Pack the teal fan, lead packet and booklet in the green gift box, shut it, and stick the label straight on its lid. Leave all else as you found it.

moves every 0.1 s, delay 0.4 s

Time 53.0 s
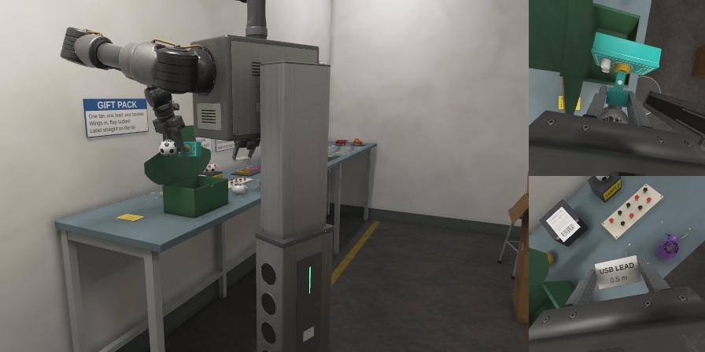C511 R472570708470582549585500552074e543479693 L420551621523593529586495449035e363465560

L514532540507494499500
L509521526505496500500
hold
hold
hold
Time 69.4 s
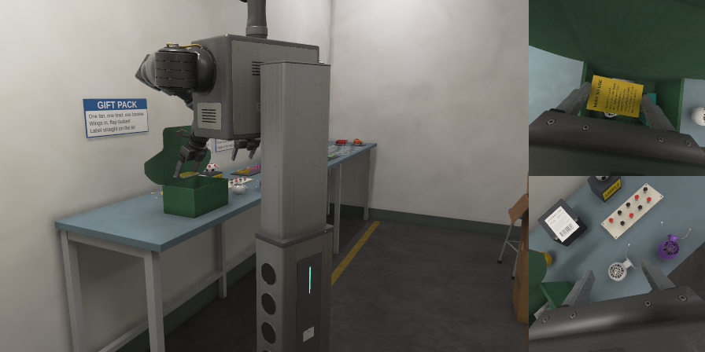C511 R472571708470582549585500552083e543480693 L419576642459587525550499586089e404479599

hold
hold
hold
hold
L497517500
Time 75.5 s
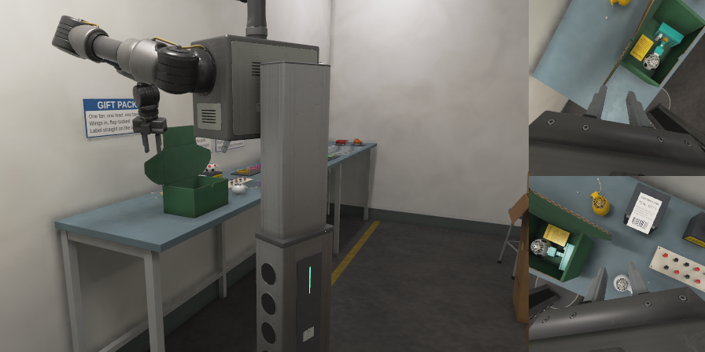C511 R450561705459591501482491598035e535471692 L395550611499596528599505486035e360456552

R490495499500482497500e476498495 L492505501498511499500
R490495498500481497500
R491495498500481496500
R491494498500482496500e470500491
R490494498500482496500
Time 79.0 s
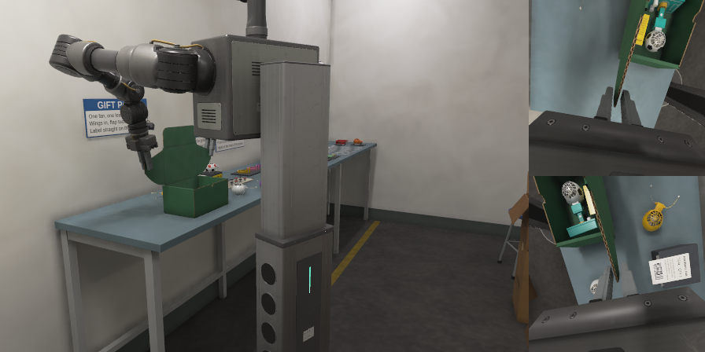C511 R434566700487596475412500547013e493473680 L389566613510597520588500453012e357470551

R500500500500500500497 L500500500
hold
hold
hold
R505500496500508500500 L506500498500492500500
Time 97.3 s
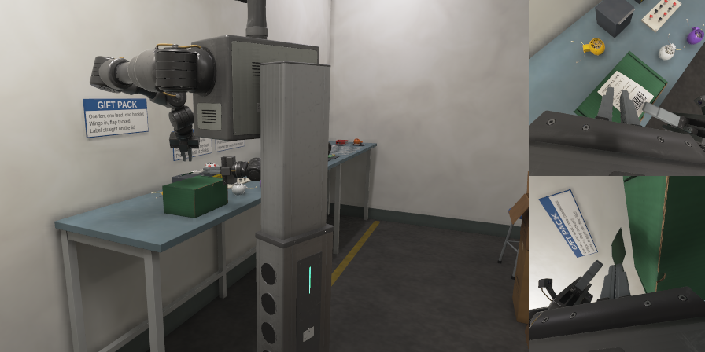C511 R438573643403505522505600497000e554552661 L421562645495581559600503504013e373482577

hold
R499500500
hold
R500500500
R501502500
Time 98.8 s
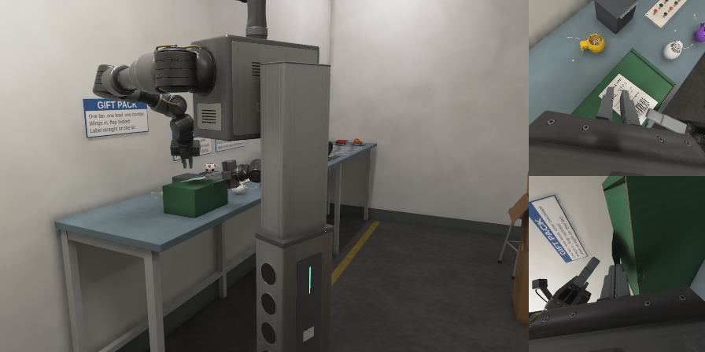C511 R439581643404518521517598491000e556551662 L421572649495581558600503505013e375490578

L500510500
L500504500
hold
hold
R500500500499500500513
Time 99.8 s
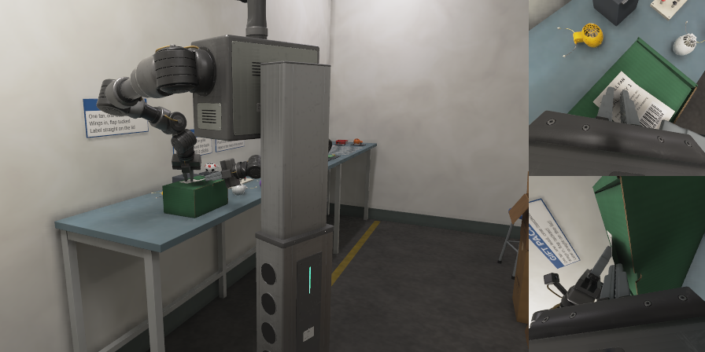C511 R439582643406526520524596487005e555549664 L420585652495581559600503505013e377500578

R515496498
R517496497
R519495496e514495501
R522494496
R519494497
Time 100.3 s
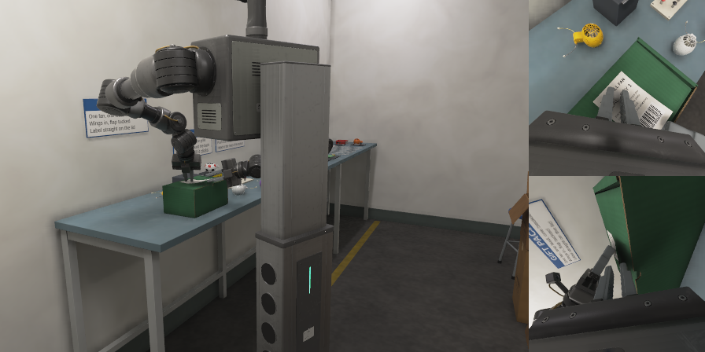C511 R441581643406526520524596487013e557549664 L420585652495581559600503505013e377500578

R510497498
hold
hold
hold
hold
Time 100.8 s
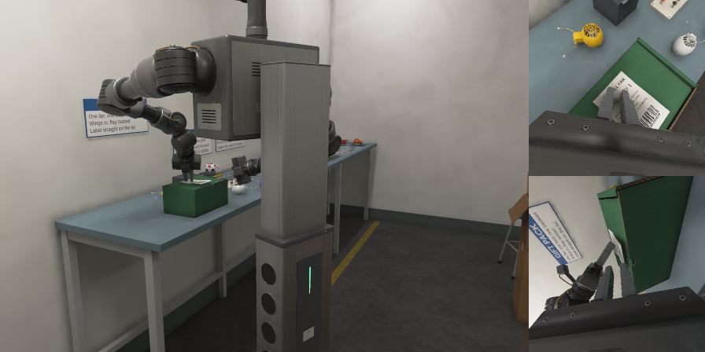C511 R452578641406526520524596487013e566546664 L420585652495581559600503505013e377500578

R508496499500500500523 L500495500e500492502
R516491498500500500540 L503488499
R520489497500500500540 L517488493
R519489496501500500540 L529496485
R512493497501500500527 L522507488
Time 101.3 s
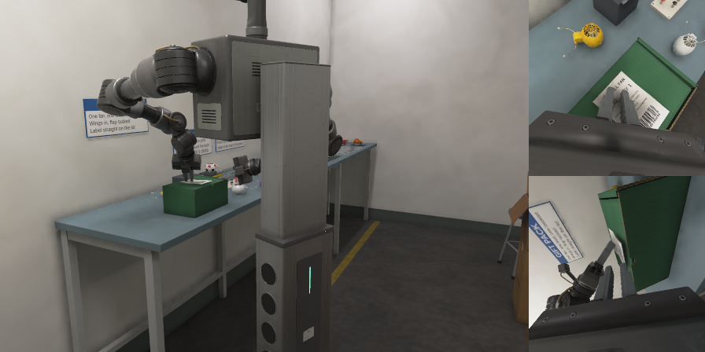C511 R452578640406526520524596487013e566546664 L420585652495581559600503505013e377500578

R503497499500500500500 L508515496
R498500500 L499512500
hold
L498502500
L499501500
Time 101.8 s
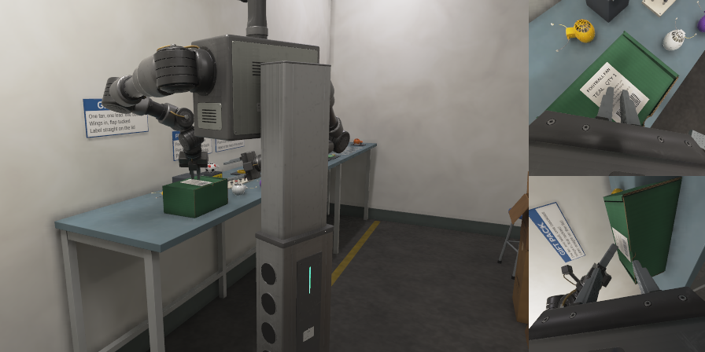C511 R461573639406526520524596488060e574543663 L429583648495581558600503504013e380499581

L499494500
L501487499
L515489493
L528498486
L523508488
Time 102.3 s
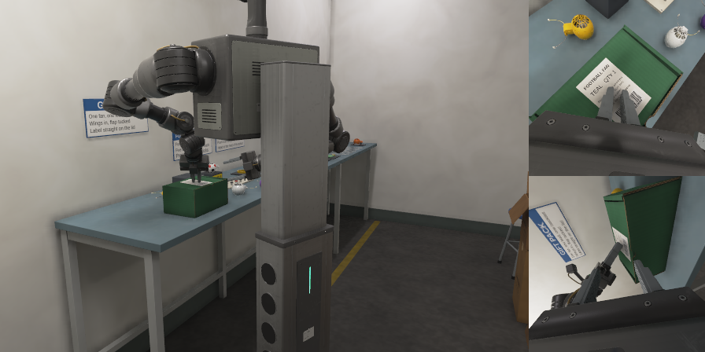C511 R461573639406526520524596488060e574543663 L429585648495581558600503504013e380501581

L509514495
L501512500
L498505500
hold
L499500500500500500503
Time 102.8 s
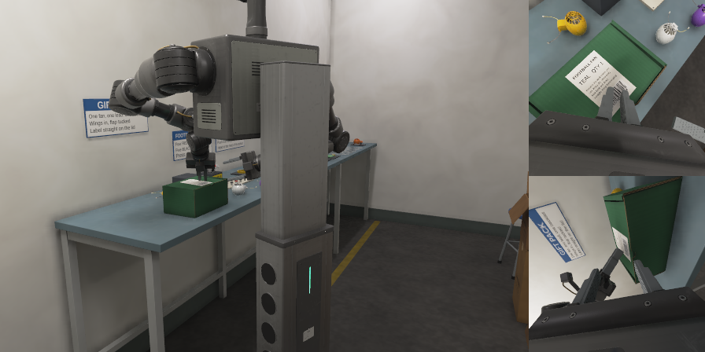C511 R461573639406526520524596488060e574543663 L437583644495581558600503504013e384501585

L499490500e500489503
L498477501500500500528
L494464503
L490458505500500500540
L487454506
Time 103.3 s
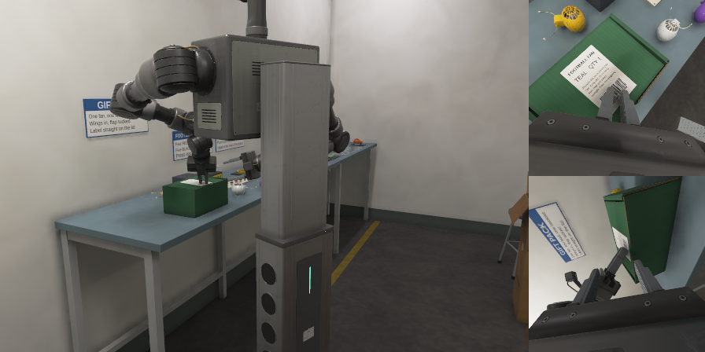C511 R461573639406526520524596488060e574543663 L437586643495581558600503504013e384503584

L487458506
R500500500 L491473504
L497490502
hold
hold
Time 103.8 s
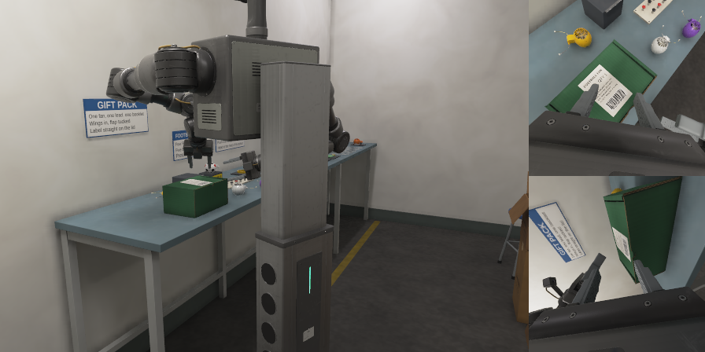C511 R461573639406526520524596488060e574543663 L433567645495581559600503504070e382488585

hold
hold
hold
hold
hold
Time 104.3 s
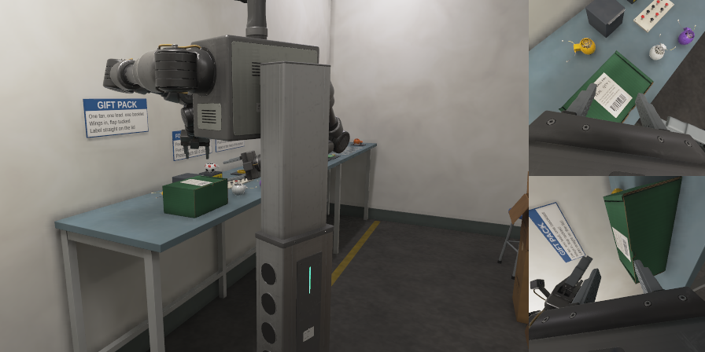C511 R461573639406526520524596487060e574543663 L431560647495581559600503504070e380483584

hold
hold
hold
hold
hold
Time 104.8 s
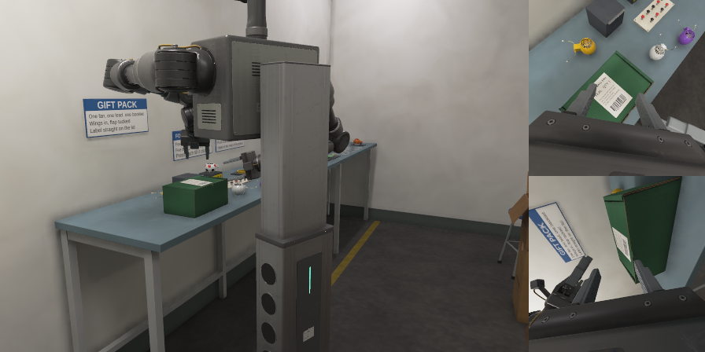C511 R461573639406526520524596487060e574543663 L431560647495581559600503504070e380483584

hold
hold
hold
hold
hold
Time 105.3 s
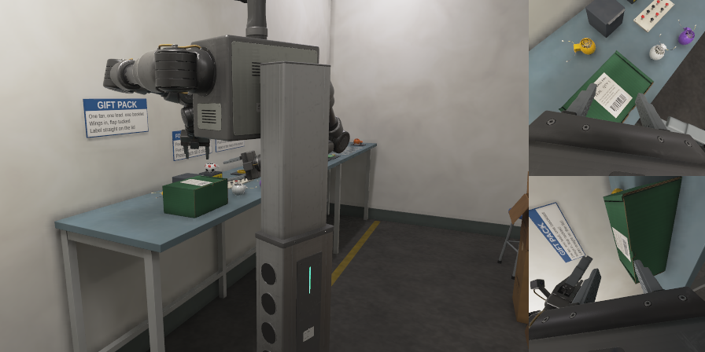C511 R461573639406526520524596487060e574543663 L431560647495581559600503504070e380483584

done
